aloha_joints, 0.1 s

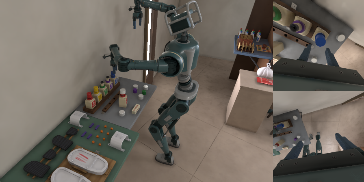R joints 141 26 -128 64 -46 102 -154, 505 -237 463, 0 0 -100, 0 -100 0, 110. L joints 89 27 -89 77 -91 90 -114, 545 132 169, 1 0 -100, 28 -96 0, 48. Torso joints 406. Base. Camera -225 1368 985, 34 -74 -58, -91 -42 1
[1.557, 0.464, -1.561, 1.341, -1.590, 1.566, -1.984, 0.44, 2.462, 0.462, -2.233, 1.110, -0.811, 1.781, -2.682, 1.00, 0.406, 0.000, 0.000, 0.000]

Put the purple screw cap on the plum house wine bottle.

[1.528, 0.519, -1.571, 1.499, -1.614, 1.545, -1.523, 0.44, 2.462, 0.462, -2.233, 1.109, -0.811, 1.781, -2.682, 1.00, 0.406, 0.000, 0.000, 0.000]
